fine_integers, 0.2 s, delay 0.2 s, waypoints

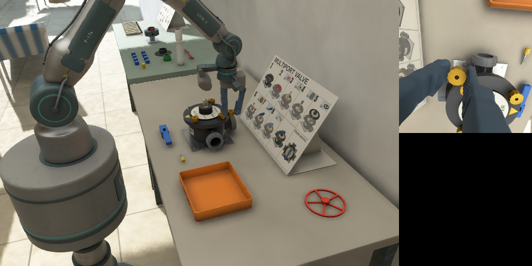R 564 121 154, -1 0 -100, -100 10 1, 25. Base. Camera 311 -936 749, 12 84 -53, 98 -17 -5
56415,12133,15419,21084,-23202,-23,2453,0,0,0

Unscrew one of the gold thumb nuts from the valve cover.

60662,7342,8419,12176,-28918,13,0,43,-12,0
